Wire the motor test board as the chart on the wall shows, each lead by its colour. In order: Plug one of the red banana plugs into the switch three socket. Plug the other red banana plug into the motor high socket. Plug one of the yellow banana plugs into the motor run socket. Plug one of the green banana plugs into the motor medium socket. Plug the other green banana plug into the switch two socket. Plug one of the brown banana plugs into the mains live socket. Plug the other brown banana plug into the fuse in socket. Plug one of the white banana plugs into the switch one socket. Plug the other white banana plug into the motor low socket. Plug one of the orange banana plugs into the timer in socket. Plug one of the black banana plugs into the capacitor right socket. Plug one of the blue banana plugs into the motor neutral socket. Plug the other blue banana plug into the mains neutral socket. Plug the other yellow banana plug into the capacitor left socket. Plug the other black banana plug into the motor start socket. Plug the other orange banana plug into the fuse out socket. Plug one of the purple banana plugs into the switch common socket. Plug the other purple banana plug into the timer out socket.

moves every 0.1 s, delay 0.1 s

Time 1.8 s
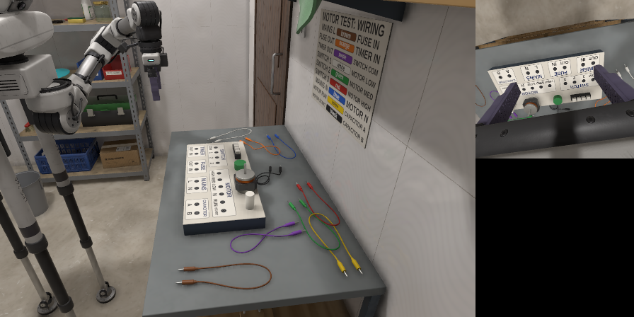C530 R437578492499600500483500599110e380547555

hold
R500497500
R500491500e500491500
R500483500e500482500
R500476500e500477500
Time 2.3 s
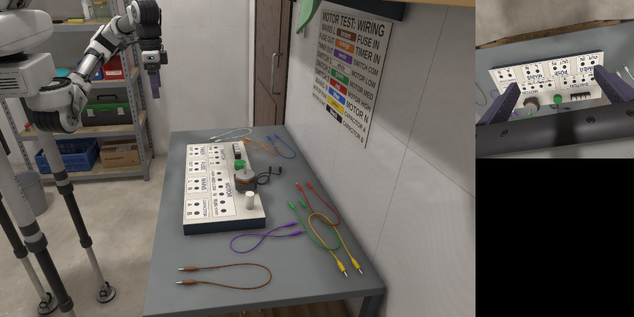C530 R437575492499600500483500599110e380545555

R500473500e500477499
R500476500e500478499
R500479500e500479500
R500480500e500479500
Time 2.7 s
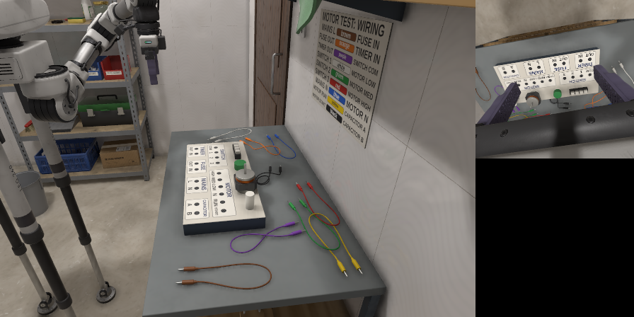C530 R437565492499600500483500599110e380536555

R500482500e500480501
R500488500e500484502
hold
hold
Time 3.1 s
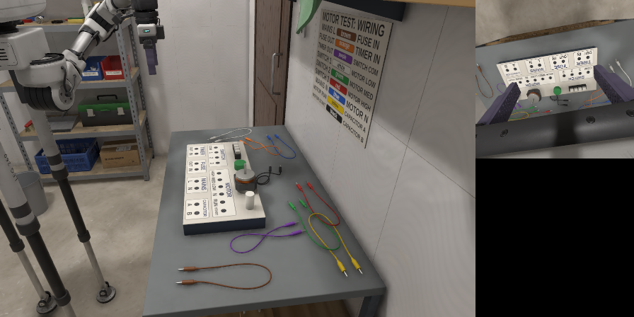C530 R437558492499600500483500599110e380527555

hold
hold
hold
B500499500
B502496499
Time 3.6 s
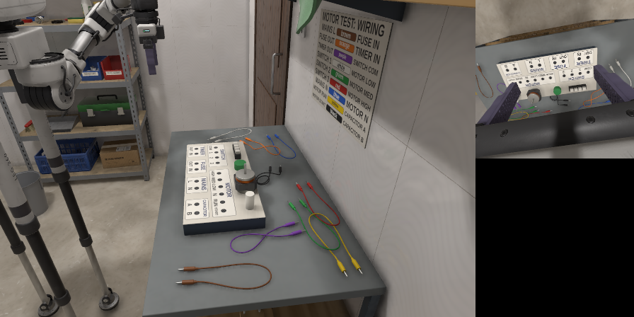C530 R437558492499600500483500599110e380527555

B505490498
B508483497
B511477497
B513472496
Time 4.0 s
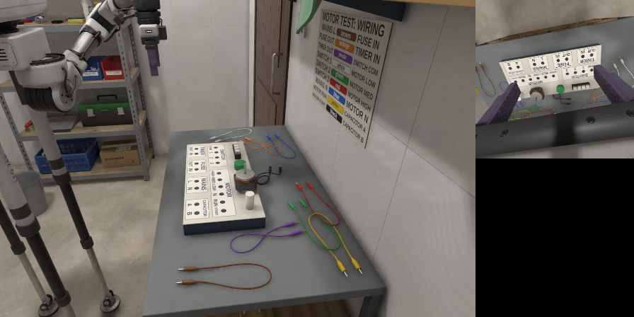C530 R440558487499600500483500599110e383527551

B515467495
B517463494
B518461494
B519459494
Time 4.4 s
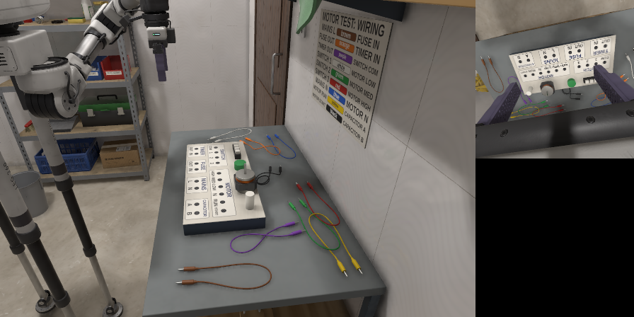C530 R450558471499600500485500599110e392527538

B520458494
B520458493
B519459493
B518461494
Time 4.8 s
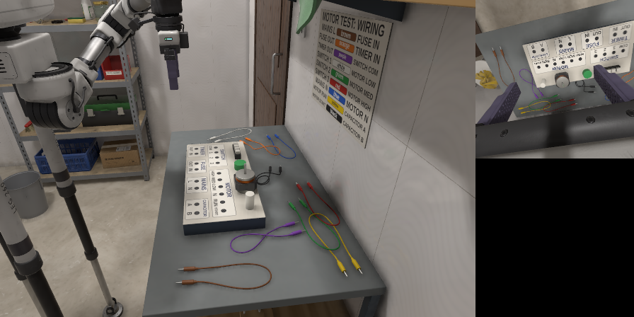C530 R461558452499600500487500599110e405527520

B517464495
B515468495
B513472495
B510477496
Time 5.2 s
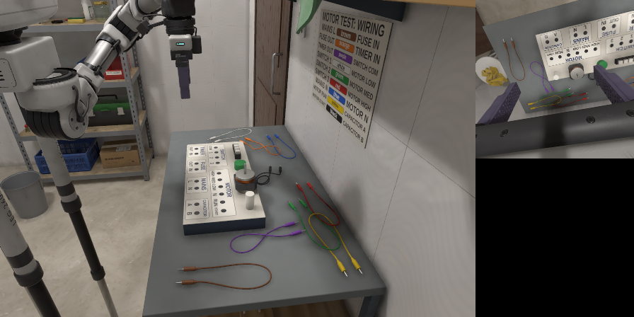C530 R471558436499600500488500599110e416527504

B508483497
B505489498
hold
hold
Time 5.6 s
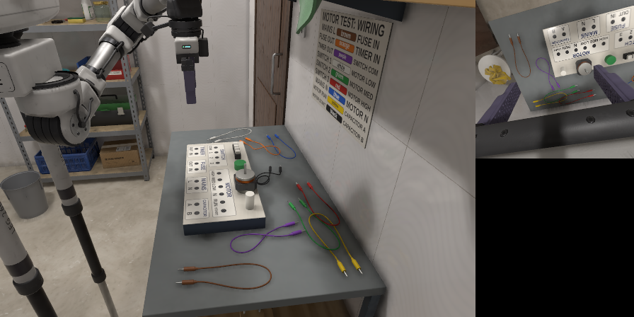C530 R474558429499600500489500599110e421527496

hold
R502502495497500500460
R505505486494500499460
R508507475488499499460
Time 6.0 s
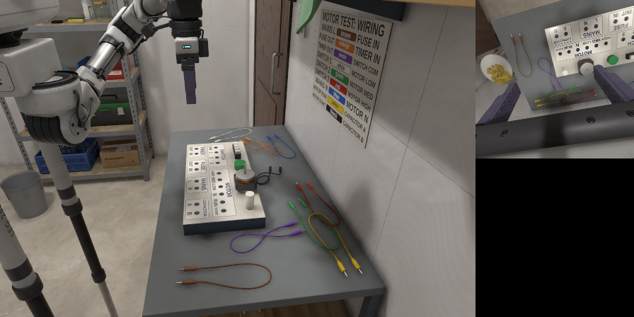C530 R475559427499600497489503599110e422528496

R511509465483498499460
R515509454477497499460e519522503
R516508444472496500461e522527503
R516503439469495502500e525533503
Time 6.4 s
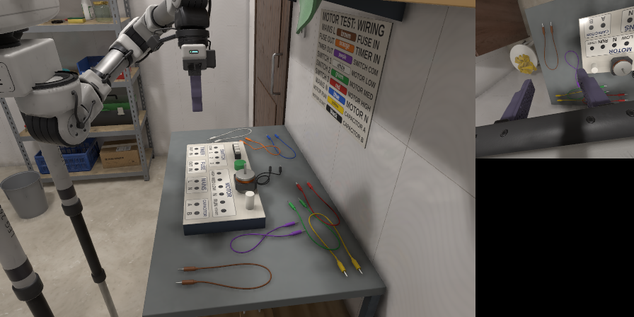C530 R480562411501596470486529594057e428534497

R516497438467494503500e527537501
R516491439466492506500e526539499
R516485440465491508500e527542496
R518480443463489511500e525542494
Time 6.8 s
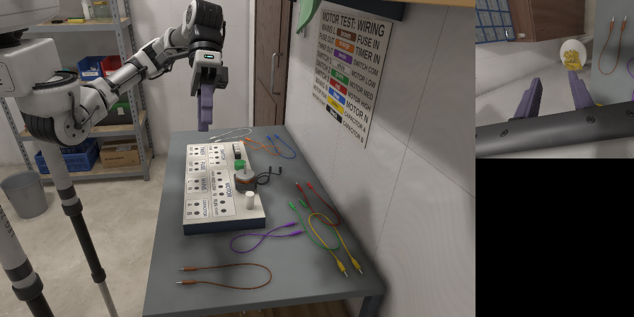C530 R486561384500572430473567569040e439548497

R521475447463488514500e524542492
R525474454463487517500e522539489
R530474460463485519500
R536476469465484522500
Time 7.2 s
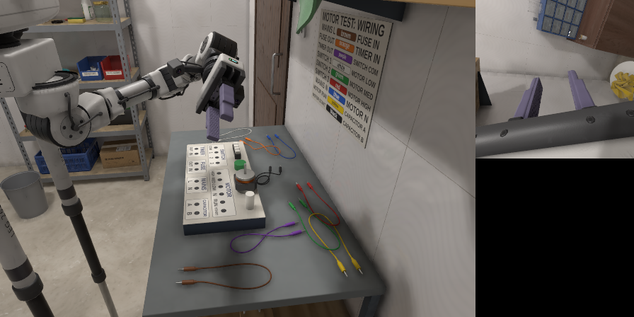C530 R496551363505527404448583521040e450565493

R541480477466483524500
R547489485468482526500
R551498492470481527500
R555508498473480527500
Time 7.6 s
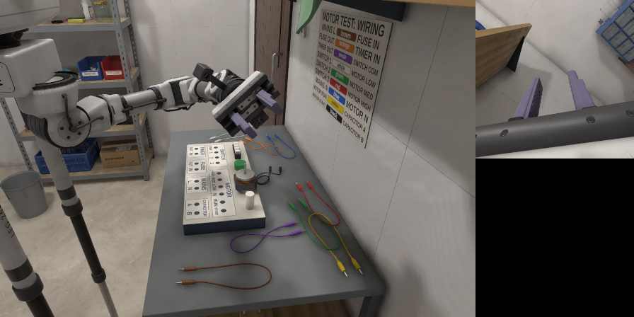C530 R513544353527487405422556470040e457574487

R556517503476480527500e514486487
R556528508480479526500
R553536512483479526500
R549542515486479525500
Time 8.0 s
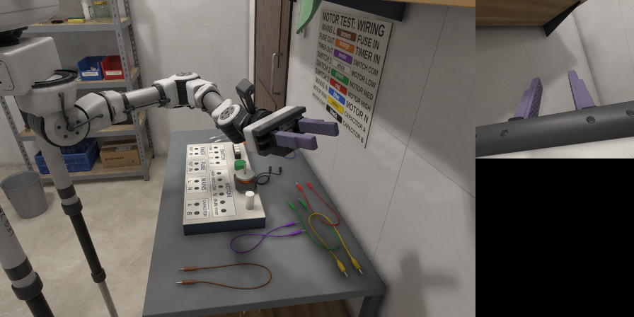C530 R536553354560476424423509436040e462570482

R544546517488480523500
R539550519491480521500
R535553521493480520500
R531554523495480520500
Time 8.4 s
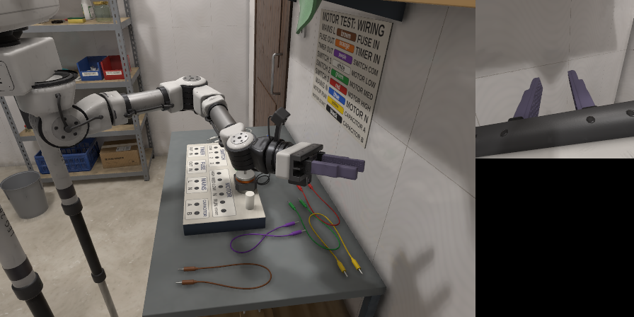C530 R554573361585490448447476419040e468571475

R527555526496480519500
R523555529498480518500
R519554531499480517500
R515553534500480516500
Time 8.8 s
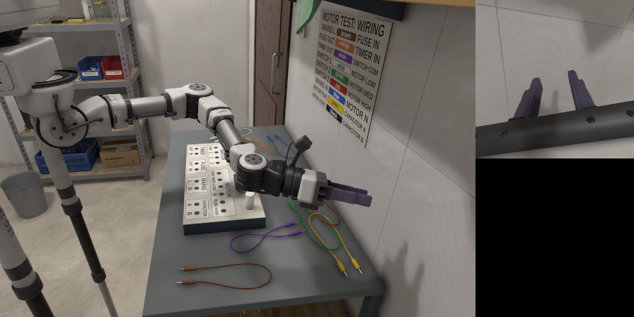C530 R565596372596513474481462410040e472576469

R512552537501479516500
R510549541502479515500
R507546544503478515500
R504542548504478514500
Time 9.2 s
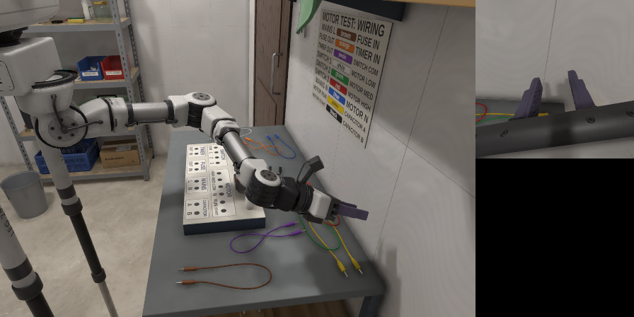C530 R570618389594534504517464408040e474581465

R502538551504477514500e504506492
R500533554505477513500e503504494
R498526557505476512500e503503494
R496519560505476512500
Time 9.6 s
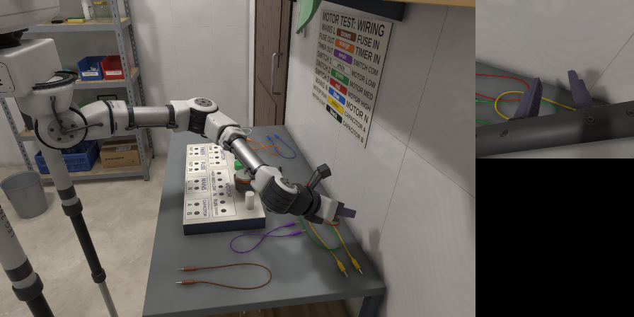C530 R571633411579550537553477418040e475584462

R495513562505476511500
R494505563505476509500
R493497563504475508500
R493489562502475507500
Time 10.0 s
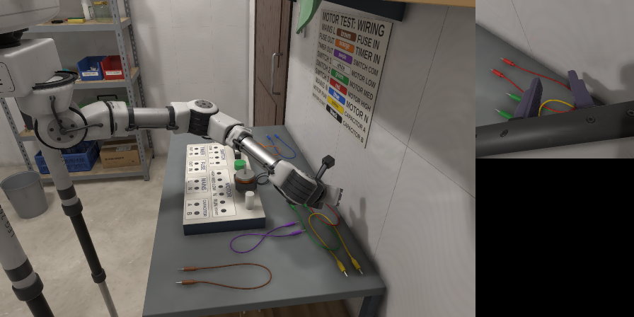C530 R569638438553556564580492441040e475586462

R493485560501476506500e502490499
R493483555500478504500
R493485548500481502500
R494497538500485501500
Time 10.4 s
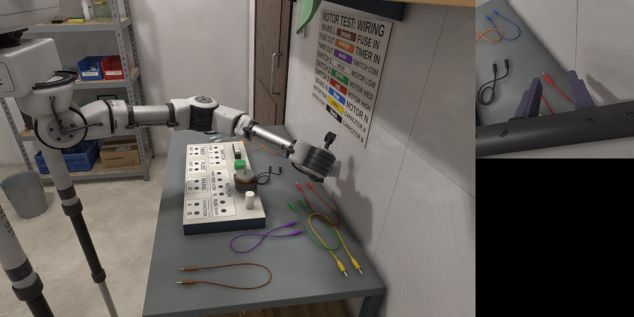C530 R566631463524558578596499472040e476582461

R496510527499489501500
R498521515499494500500
R500526506500497500500
R500522502
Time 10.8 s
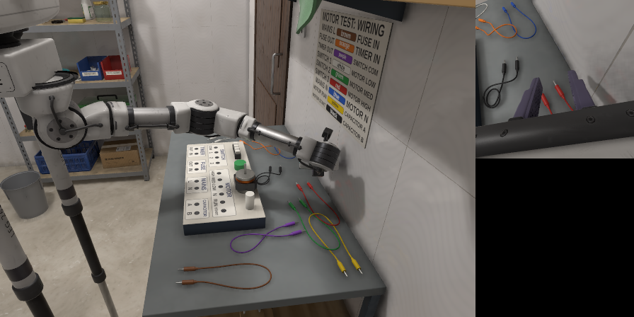C530 R565636473512559580599500485040e476585460

R500516500
R500507500
hold
hold
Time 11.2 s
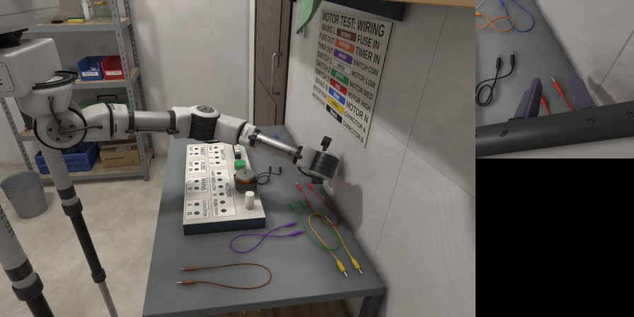C530 R565642473512559580599500486040e476588458

hold
hold
hold
R501500499
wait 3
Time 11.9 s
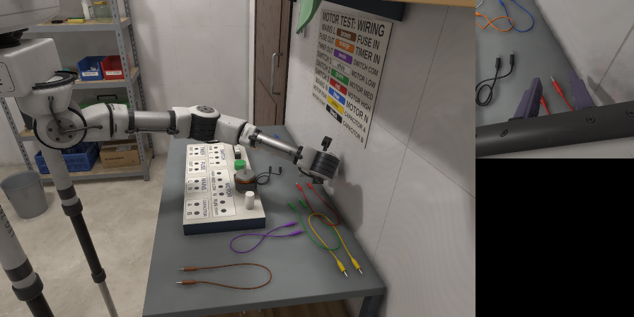C530 R565642473511559580599500486040e476588458

R499508502500501500484
R499516505
R500524507
R500526508499501500500
